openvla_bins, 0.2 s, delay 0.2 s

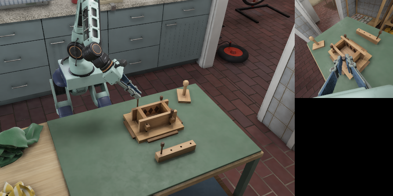R -51 -21 1352, 65 62 45, -7 63 -78, 15. Base. Camera 1017, 6 -77 -63

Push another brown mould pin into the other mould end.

128 133 132 128 128 128 14 128 128 128
